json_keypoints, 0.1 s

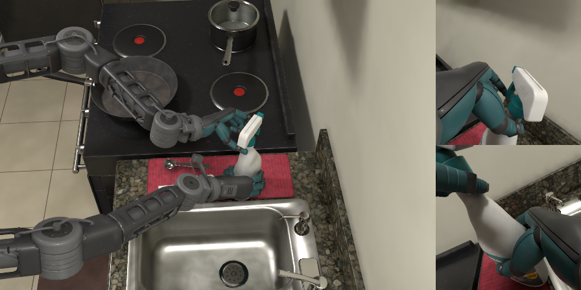R 780 115 80, 34 78 -52, 91 -41 -1, 52, tips 15 17 124, 21 84 126, 4 83 126, -12 82 122. L 786 130 207, 78 -36 -50, -52 -83 -21, 39, tips 17 -7 125, 14 -78 125, 6 -43 67, -10 -41 60. Camera 654 -733 1267, 4 62 -78, 100 -6 -1
{"right": {"points": [739.1, 21.3, 141.9, 747.2, 129.9, 79.9, 813.1, 100.6, 79.2], "thumb": [14.9, 16.5, 124.1], "index": [21.1, 84.0, 125.6], "middle": [4.1, 83.4, 125.7], "ring": [-12.2, 82.4, 121.7]}, "left": {"points": [691.7, 173.5, 267.6, 770.6, 105.9, 200.8, 801.0, 154.5, 213.2], "thumb": [16.5, -6.7, 124.5], "index": [13.7, -77.5, 125.0], "middle": [6.2, -43.3, 67.5], "ring": [-9.7, -40.6, 60.1]}}

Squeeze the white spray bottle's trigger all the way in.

{"right": {"points": [739.2, 21.1, 141.9, 754.3, 126.7, 79.9, 806.4, 103.5, 79.3], "thumb": [15.3, 38.6, 120.1], "index": [21.0, 73.0, 124.7], "middle": [4.3, 73.1, 123.8], "ring": [-12.2, 80.7, 121.6]}, "left": {"points": [691.5, 173.7, 268.0, 768.3, 102.5, 200.2, 803.4, 159.0, 214.8], "thumb": [16.0, -1.8, 124.0], "index": [15.2, -89.7, 124.9], "middle": [6.2, -43.3, 72.0], "ring": [-9.7, -40.6, 63.6]}}
